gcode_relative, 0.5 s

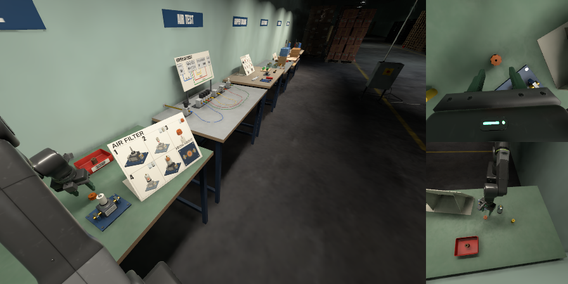R 620 -65 81, 17 -15 -97, -44 -90 5, 54. Base. Camera -113 -68 677, 51 -63 -58, -77 -63 0

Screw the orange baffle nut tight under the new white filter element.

G91 G1 X18.4 Y-10.4 Z-26.2 A7.3 B8.7 C4.4 S54.1
